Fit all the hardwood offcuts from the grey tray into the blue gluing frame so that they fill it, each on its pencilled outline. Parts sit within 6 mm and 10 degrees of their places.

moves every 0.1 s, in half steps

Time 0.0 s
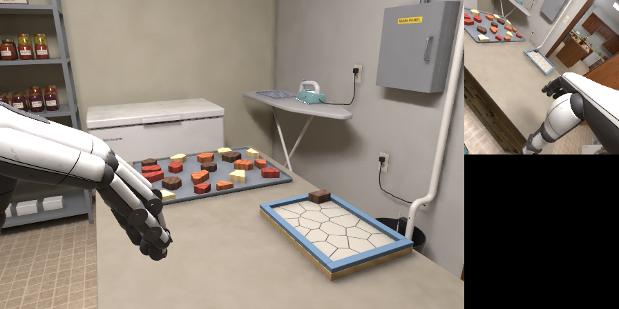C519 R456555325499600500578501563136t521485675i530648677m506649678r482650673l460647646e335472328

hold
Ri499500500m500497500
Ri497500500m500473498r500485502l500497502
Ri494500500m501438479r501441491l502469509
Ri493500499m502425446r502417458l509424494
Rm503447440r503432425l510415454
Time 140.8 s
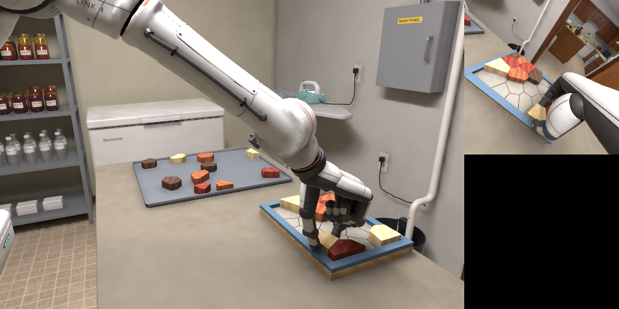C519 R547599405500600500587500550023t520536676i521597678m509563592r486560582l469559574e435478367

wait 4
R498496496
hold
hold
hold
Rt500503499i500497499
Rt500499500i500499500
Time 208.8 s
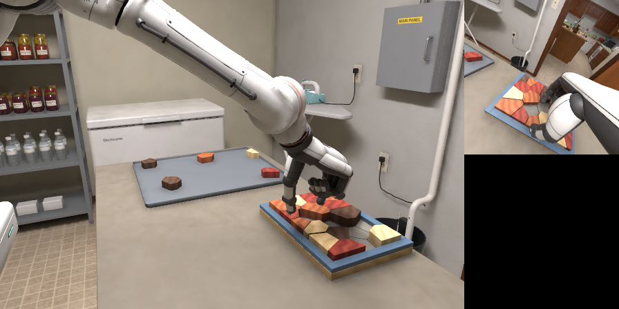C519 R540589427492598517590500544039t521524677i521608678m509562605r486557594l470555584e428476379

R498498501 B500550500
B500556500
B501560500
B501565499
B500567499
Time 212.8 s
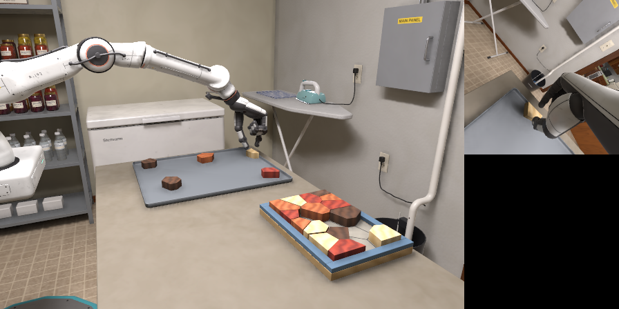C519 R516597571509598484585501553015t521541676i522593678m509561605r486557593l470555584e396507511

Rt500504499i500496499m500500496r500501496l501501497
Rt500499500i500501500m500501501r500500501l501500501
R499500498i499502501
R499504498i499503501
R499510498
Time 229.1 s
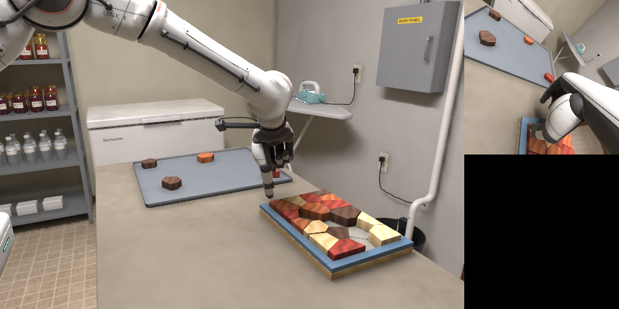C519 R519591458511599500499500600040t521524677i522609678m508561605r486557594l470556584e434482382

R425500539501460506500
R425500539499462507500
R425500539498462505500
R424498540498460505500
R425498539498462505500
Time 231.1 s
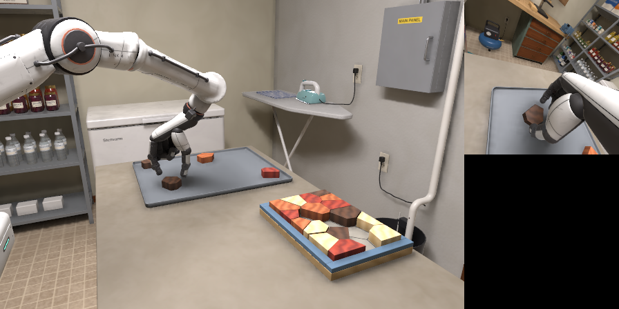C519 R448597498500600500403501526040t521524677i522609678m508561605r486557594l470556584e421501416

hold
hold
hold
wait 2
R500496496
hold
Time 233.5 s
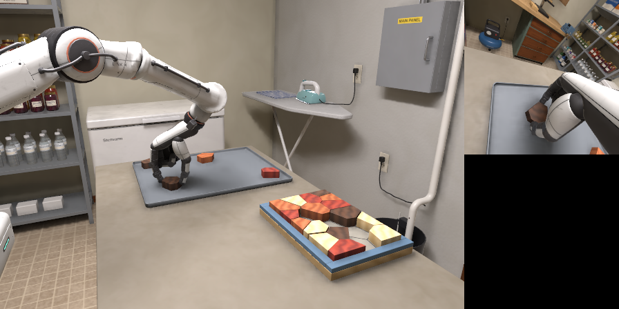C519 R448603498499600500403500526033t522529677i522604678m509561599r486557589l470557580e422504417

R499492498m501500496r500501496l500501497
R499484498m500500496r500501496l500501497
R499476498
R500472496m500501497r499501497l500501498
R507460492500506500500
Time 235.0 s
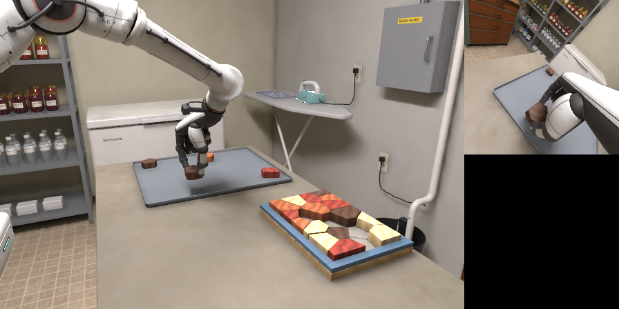C519 R469589484499600500437500577033t522529677i522604678m509563592r485560582l469559575e424483399

R543496467501538497500
R543496467501538497500
R543496467501538497500
R544496469502538499500
R544496469502538499500
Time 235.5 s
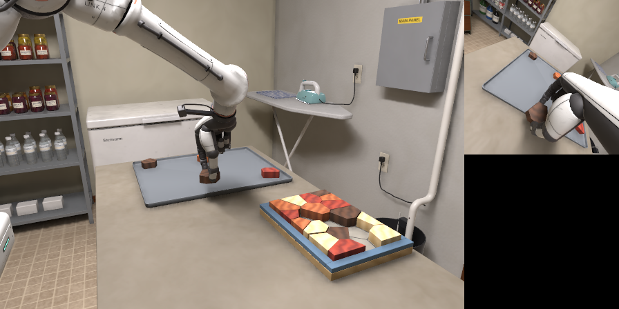C519 R481589476499600500469500595033t522529677i522604678m509563592r485560582l469559575e423477391

R543498467501538497500
R543498467501538497500
R542496468499538498500
R544496469499538498500
R544496469501538497500
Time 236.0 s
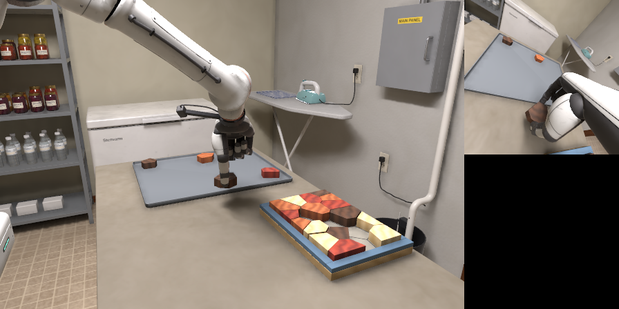C519 R494589467499600500505500600033t522529677i522604678m509563592r485560582l469559575e422472386

R543498467501538497500
R543496467501538497500
R544498469499538498500
R543498470498538496500
R543496470498538496500
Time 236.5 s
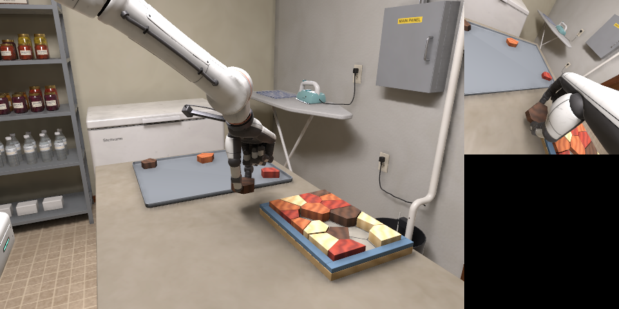C519 R506589459499600500541500591033t522529677i522604678m509563592r485560582l469559575e422470382

R543496470499538498500
R544496469499536498500
R544498469498536496500
R543498470498538496500
R541498471499538498500
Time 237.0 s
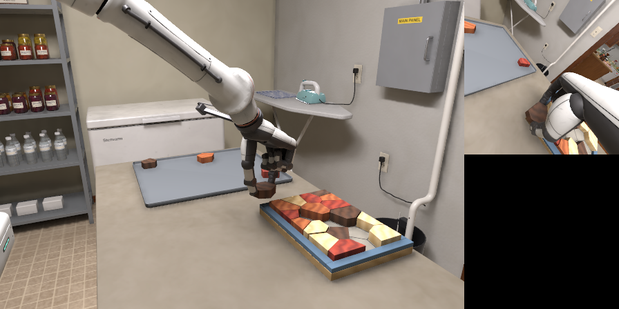C519 R517589451499600500568501573033t522529677i522604678m509563592r485560582l469559575e422469380

R541498471499536498500
R542496472498534496500
R540496473498534496500
R539498472498536496500
R540500469497536499500
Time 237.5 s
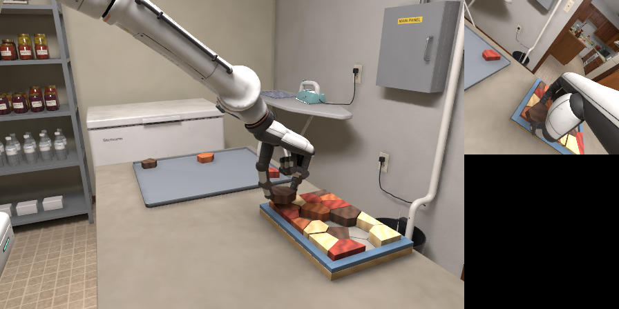C519 R529589443499600500590500543033t522529677i522604678m509563592r485560582l469559575e423471381

R543498470497536499500
R546496468496538497500
R544496469496538497500
R546496468496540497500
R546498468496540497500
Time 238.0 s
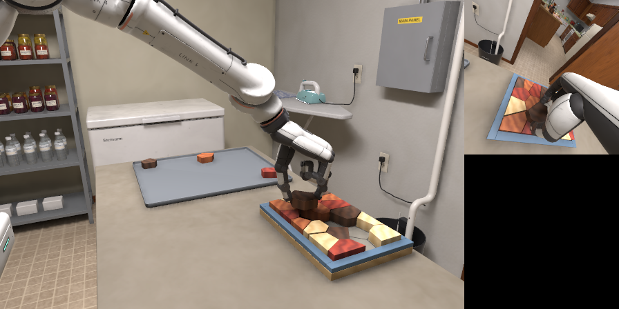C519 R540589436499600500599501512033t522529677i522604678m509563592r485560582l469559575e428476383

R546500468496538497500
R544504469496538497500
R544506469497538499500
R542508472497536499500
R535508476497530499500
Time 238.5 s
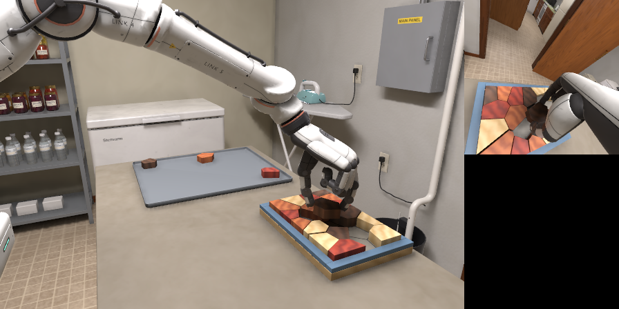C519 R554591427499600500596501473033t522529677i522604678m509563592r485560582l469559575e435486386

R524506482496522497500
R516504487496516497500
R510502492499508498500
hold
hold
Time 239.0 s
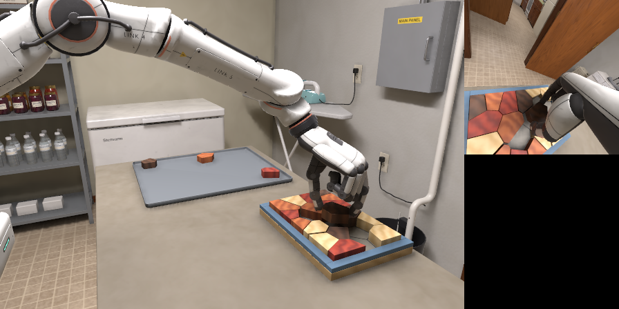C519 R557592425499600499593501464033t522529677i522604678m509563592r485560582l469559575e438491387

R497498499497500499500
hold
hold
hold
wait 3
R496502497503498496500
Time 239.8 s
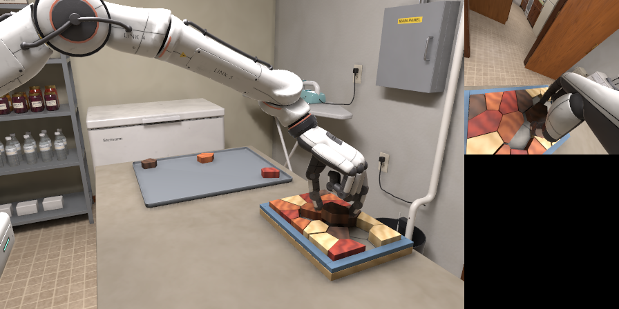C519 R557592425500600498593500464033t522529677i522604678m509563592r485560582l469559575e438491387

R494506497504496491500
R494510497
R497510499
R499514498
R499516498
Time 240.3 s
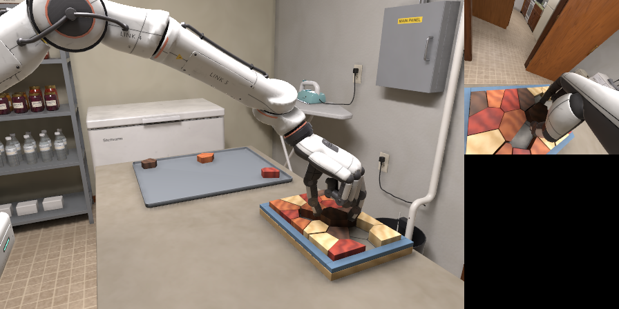C519 R557595425503600500594497466033t522529677i522604678m509563592r485560582l469559575e437490387

R499516498
R499514498
R497512499
R497508499
R497504499
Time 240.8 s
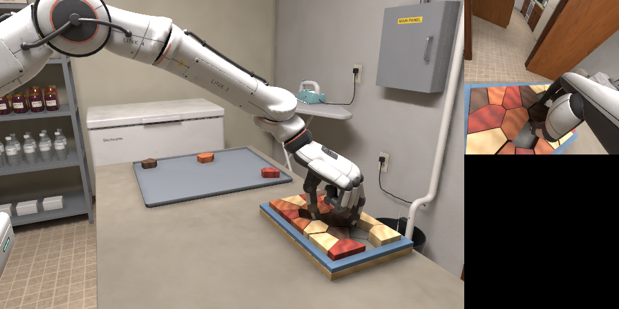C519 R557599425503600500594497466033t522529677i522604678m509563592r485560582l469559575e438492387

R499500498
R498500496
hold
hold
Rt500504500i500495499
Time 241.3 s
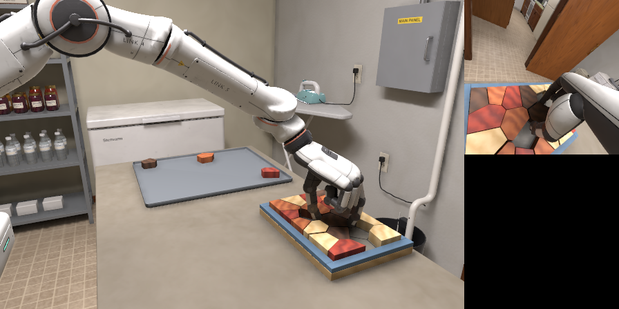C519 R557599425503600500594497466033t522529676i522604678m509563592r485560582l469559575e438492387

Rt500501500i500498500
Rt500499500i500501500
Rt500499500
Rt500498500i500502500
Ri500502500
hold
Rm500499505r500499502l500498503
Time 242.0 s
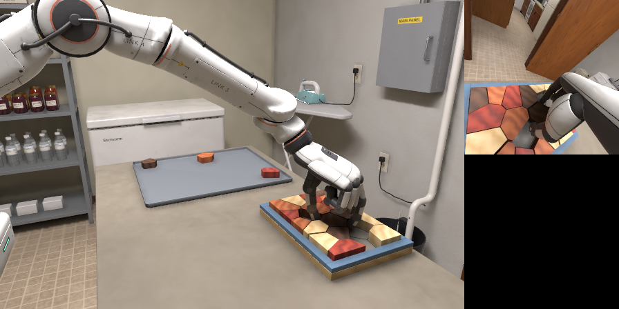C519 R557600425503600500594497466037t522527677i521607678m509563592r485560582l469559575e438492387

Rt499499500m500499508r500500505l501498505
Rm500500509r500499505l500500504
Ri500499500m500500508l500501504
Rr500500503l500500502
Rm500500503r500500503l501499502
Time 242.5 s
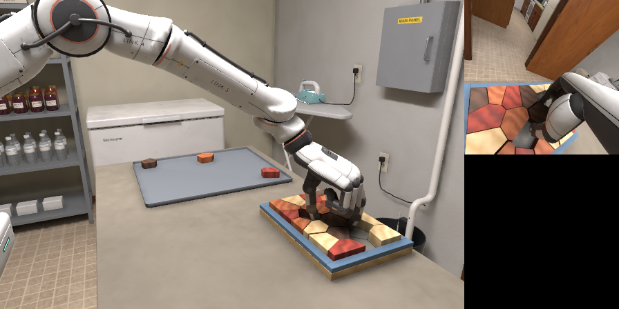C519 R557600425503600500594497466037t521526677i521607678m509562604r486559588l469558581e438492387

Rr500500503l501499502
R499492498r500500503
R499484498m500500501r500500503l501499502
R497474499r500499502
R497468499r500499502
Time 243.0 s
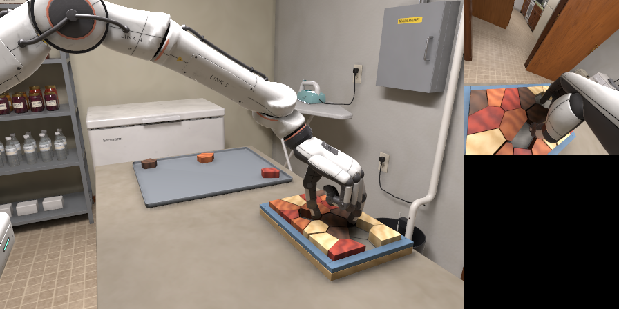C519 R556596425503600500594497466037t521526677i522607678m509562605r486558593l470556584e438490387

R499466498l500499501
R499466498
R499472498
R499480498l501500500
R499490498
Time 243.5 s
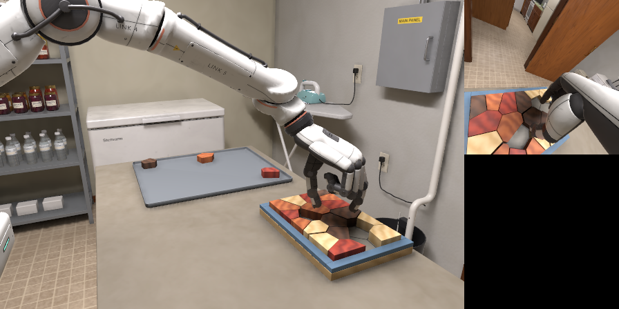C519 R557590425503600500594497466037t521526677i522607678m509562606r486557594l469555585e436487386

hold
hold
B500502500
B500511500
B500523500
B500535500
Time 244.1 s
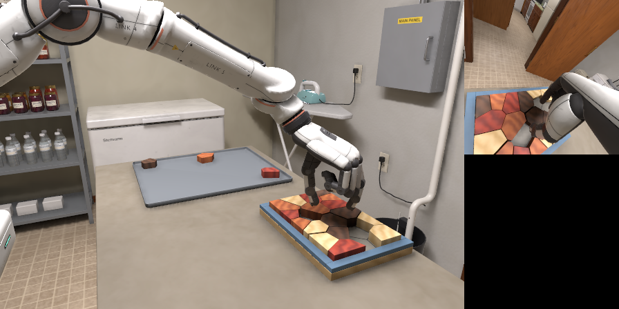C519 R556589427503600500594497466037t521526677i522607678m509562606r486557594l470555585e434487390

B500546500
R496496502 B500554500
B500559500
B500563500
B500564500
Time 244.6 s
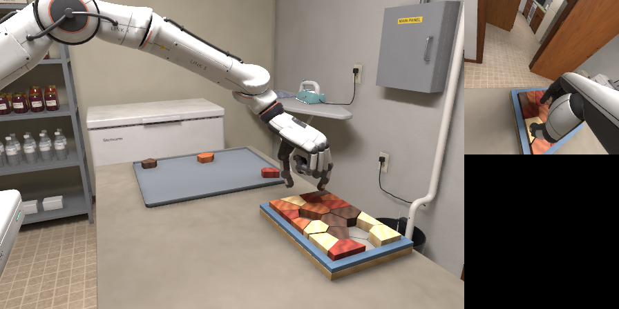C519 R544589456503600500594497466037t521526677i522607678m509562606r486557594l470555585e423487418

B500563500
B500559500
B500551500
B500543500
B499532500
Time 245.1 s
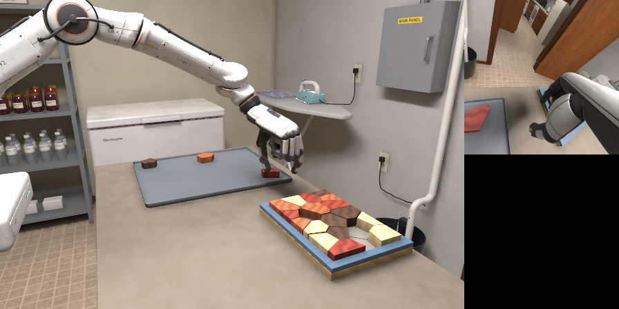C519 R532589484504600500594497466037t521526677i522607678m509562606r486557594l470555585e412487445

B499520500
B500508500
hold
hold
hold
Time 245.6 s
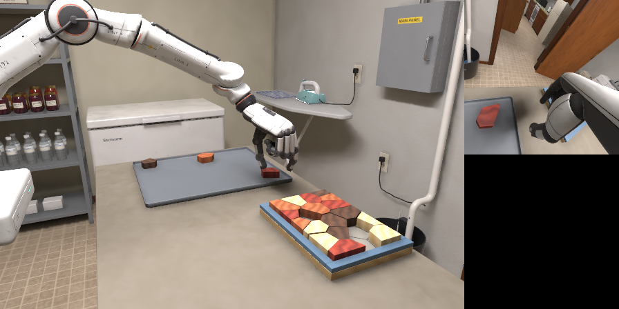C519 R530589488503600500594497466037t521526677i522607678m509562606r486557594l470555585e410487450

hold
R498500505500494500500t500503500i500497500
R497504515500488500500t500507499i500493499m500500496r500500497l500501497
R497506527500480500500t500503500i500497500m499500500r500499500l500500499
R495508537501474502500t500499500i500501500m500500501r500500501l500500501
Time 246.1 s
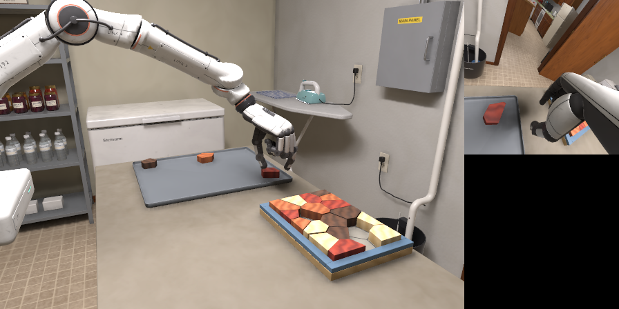C519 R530590491503600500596497472030t521530676i522602678m509562603r486557592l470556583e410487451

R496504543501470502500r500500502
R497500548500466500500
R496502550500464500500
R496506550501464502500
R495510549501466502500
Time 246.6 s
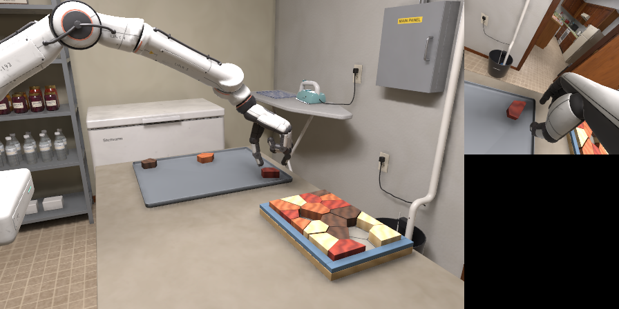C519 R529592504501600499600499502034t521528677i522605678m509562605r486557594l469555585e411490452

R495512549501466502500
R496516543501470502500
R497516536501474502500
R497514524503482501500
R497508515503488501500
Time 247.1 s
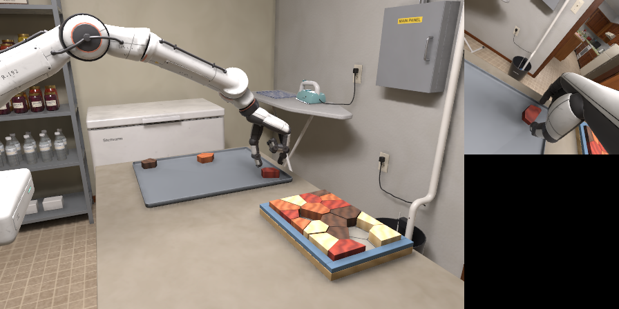C519 R528596517500600498595501531034t521528677i522605678m509562605r486557594l469555585e413496454

R497504506
R498498501502498499500
hold
hold
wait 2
R497498499
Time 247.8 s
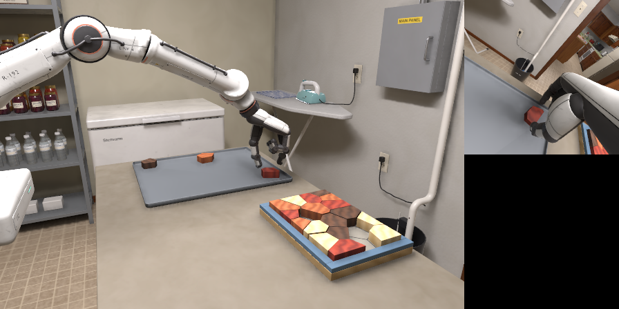C519 R528597518500600499594501533034t521528677i522605678m509562605r486557594l469555585e414497454

hold
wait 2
R497502499
R498508501
R497516499
R497520499
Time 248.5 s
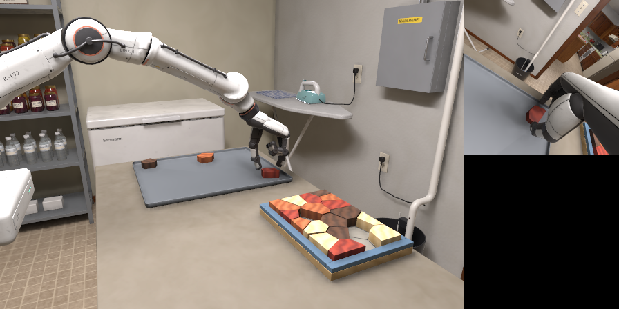C519 R528599518500600499594501533034t521528677i522605678m509562605r486557594l469556585e414498455

R499522498
R499518498t500503500i500497500
R498510496t500505500i500495500
R499502498t500505500i500495500
Rt500504500i500494500
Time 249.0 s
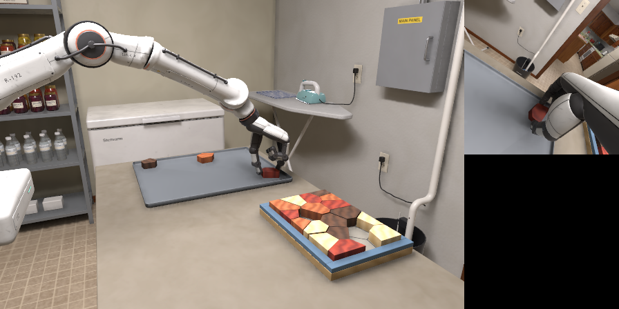C519 R528604518500600499594501533028t521532677i522601678m509562605r486557594l469555585e415500455

Rt500501500i500498500
Rt500504499i500495499m500500498r500500498l501500498
Rt500506499i500494499m500499495r500500496l501501496
Rt500507499i500493499r500500496
Rm500500495r500500496l501501496
Rm500500495r500500496l501501497
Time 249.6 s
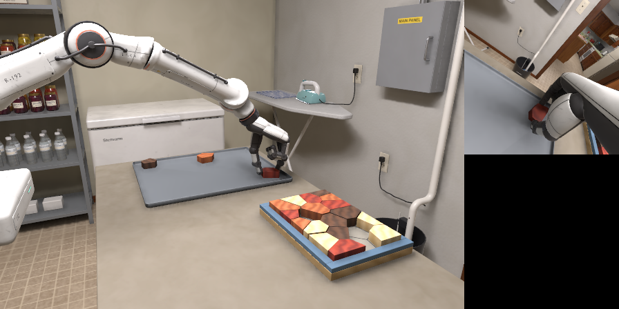C519 R528604519500600499594501533026t521533677i521599678m509561600r486557589l470557580e415500455

R498492496r500501496l500501497
R498484496m500500496r500501496l500501497
R499476498
R496470497m500501497r500501497l500501497
R495460491500494500500
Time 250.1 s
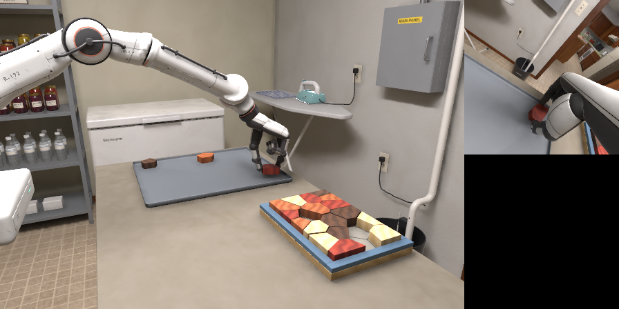C519 R528599518500600499594500533027t521533677i521600678m509562594r486558584l469558576e414498455

R491452484500486500500
R487456473500480500500m500501499r499502499
R485468465501474502500
R484478459501468502500
R483488457501464502500
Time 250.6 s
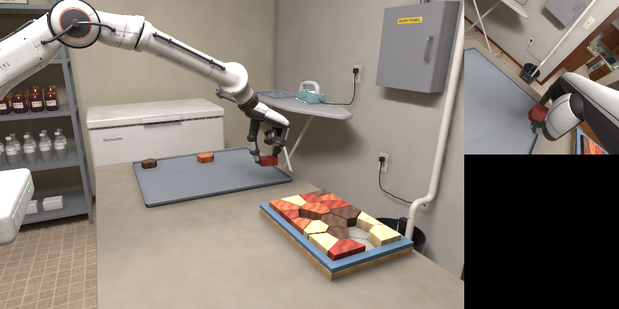C519 R525590512500600499585500552027t521533677i521599678m509563592r485560582l469559574e411488448

R481494453501462502500
R481496453501462502500
R479498454501462502500
R480498456501462502500
R481500453501462502500
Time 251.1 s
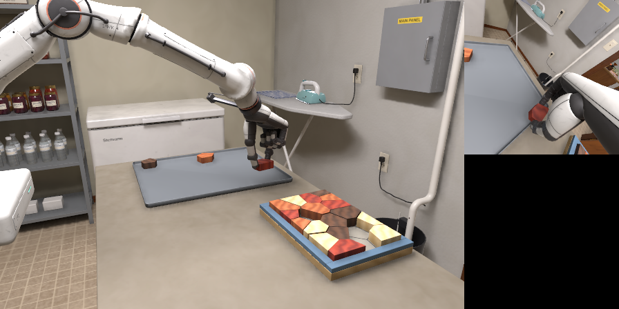C519 R520590500501600498562500579027t521533677i521599678m509563592r485560582l469559574e412484439

R481498453501462502500
R479500454502464504500
R479500454502462504500
R481500453501462502500
R481500453499462503500
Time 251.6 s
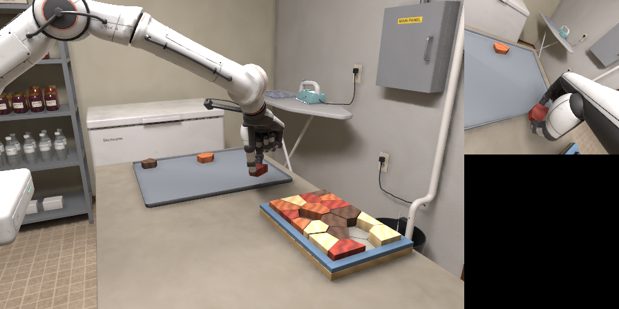C519 R515589490502600500534500594027t521533677i521599678m509563592r485560582l469559574e415485433

R478504453499462503500
R479508454499462503500
R479514454499462503500
R480518456499464503500
R482524460500468504500
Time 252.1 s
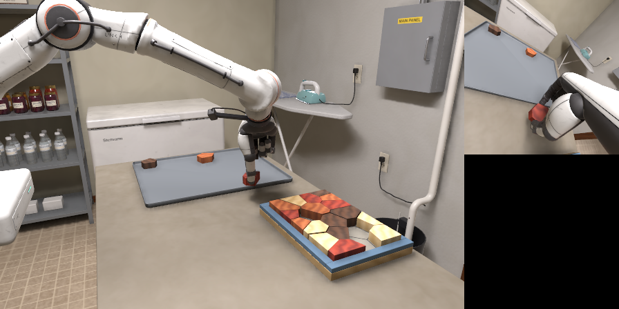C519 R510592477502600500495500600027t521533677i521599678m509563592r485560582l469559574e419490428

R484522468500474504500
R489520476499480503500
R491514484498488501500
R493508492498494501500
R496502497499498503500
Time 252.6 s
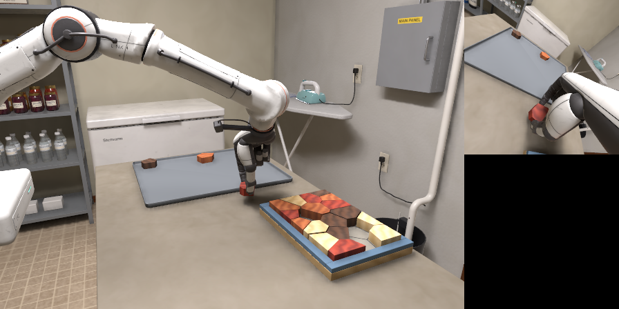C519 R507597471501600501480499598027t521533677i521599678m509563592r485560582l469559574e422495426

hold
hold
hold
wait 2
R497506499
R497516499499500498500
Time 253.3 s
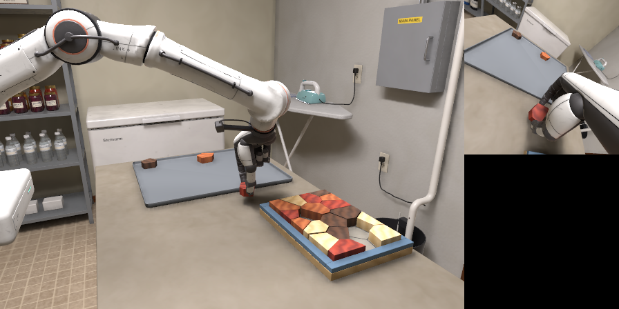C519 R507597471500600501479499598027t521533677i521599678m509563592r485560582l469559574e423496426

R499522498
R499520498
R499518498
R497514499
R497510499
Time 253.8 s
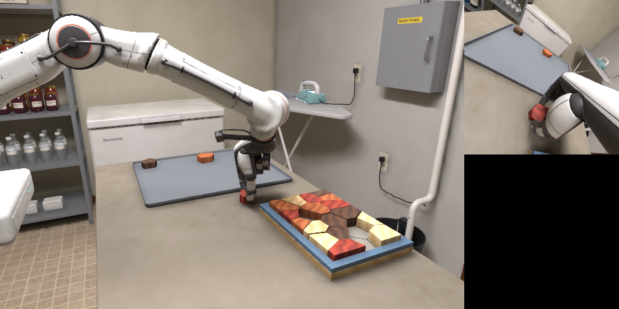C519 R507603471501600500479500598027t521533677i521599678m509563592r485560582l469559574e424499426

R497506499
hold
Rt500505499i501495499
R498498501t500502500i500498500
Rt500499500i500501500
Rt500499500i500501500
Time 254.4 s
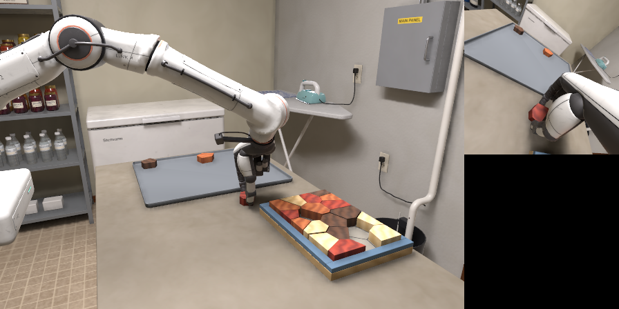C519 R507604471501600500479500598029t521531677i521601679m509563592r485560582l469559574e424499426

Rt500498500i500502500
Rt500498500i500503500
Rt500496500i500504500
Rt500498500m500499504r500499503l500499502
Rm500499508r500498506l500500504
Rm500500509r500500505l501498507
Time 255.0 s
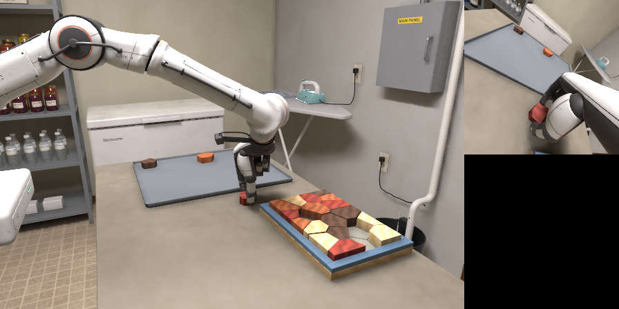C519 R507604471501600500479500598034t521528677i521605679m509562596r486559585l469558577e424499426

Ri500499500m500500508r500501505l500499504
Rr500500503l500500502
Rr500500503l500500502
Rm499500502r500499502
Rr500499502
Rl501499501
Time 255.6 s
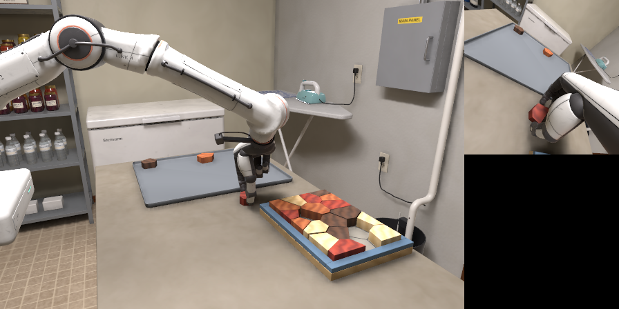C519 R507604471501600500479500598034t521528677i521605679m509562605r486558592l469557583e424499426

R499490498r500499502l501499501
R499482498l501499501
R497472499r500499501l501499501
R497468499
R497462499
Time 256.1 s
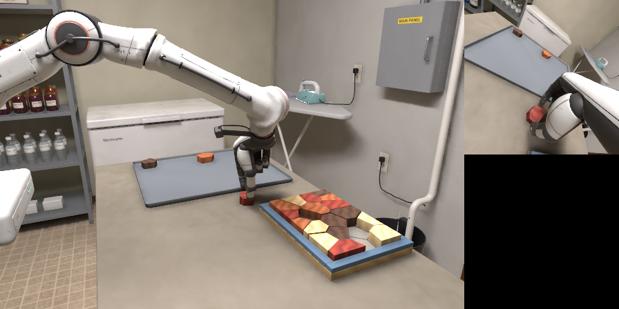C519 R507599471501600500479500598034t521528677i521605679m509562605r486557594l470555584e423497426

R500460500
R503468501500506500500
R508478502500512500500
R515484506500520500500
R520488507500528500500
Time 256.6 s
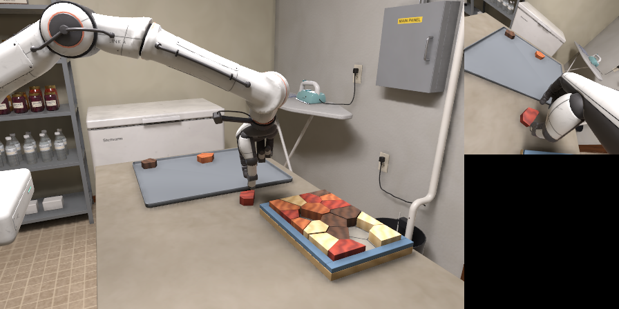C519 R509592472501600500488500599034t521528677i521605679m509562605r486557594l470555584e421493426

R523494508500532500500
R524496507502536499500
R523496508501538497500
R520496507501538497500
R520496507501536497500
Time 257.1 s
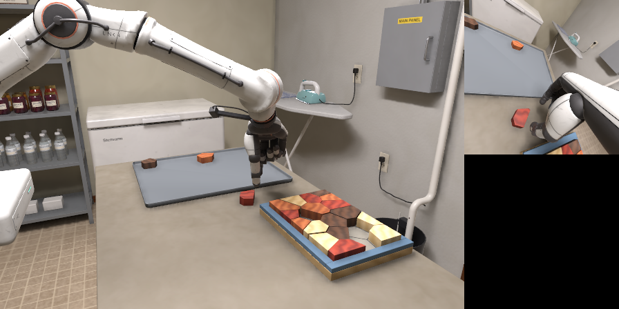C519 R516591474500600500522500598034t521528677i521605679m509562605r486557594l470555584e418489426

R522498506501538497500
R519498505501538497500
R516498505501538497500
R515496506501536497500
R515498506499538498500
